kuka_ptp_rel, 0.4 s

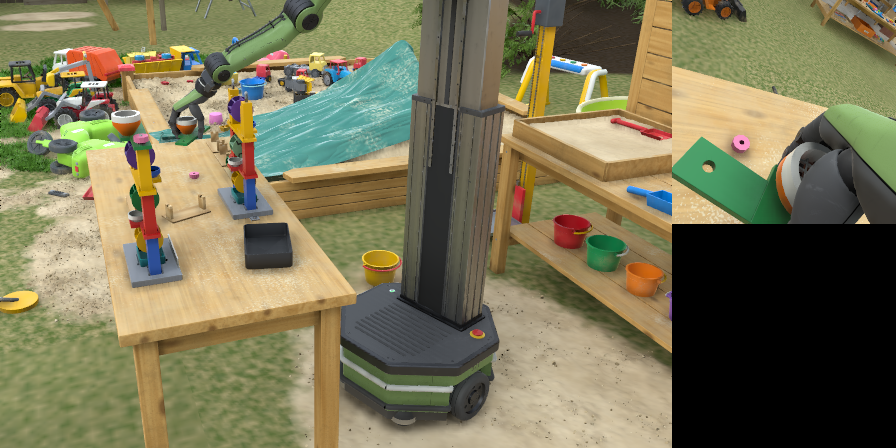R joints 20 28 40 -37 49, 494 -509 141, -1 2 -100, 59 -80 -2, 51, tips 15 12 124, 21 77 125, 4 77 125, -12 77 122. Torso joints 931. Base. Camera 1552 1247 776, -62 -66 -42, -73 68 1

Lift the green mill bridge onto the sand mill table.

PTP_REL {A1 0.37, A2 -0.07, A3 -0.73, A4 0.41, A5 -0.18}
GRIP(36.0)
SET_thumb({thumb_x 1.2, thumb_y 0.1, thumb_z 0.9})
SET_torso({t1 -34.8})
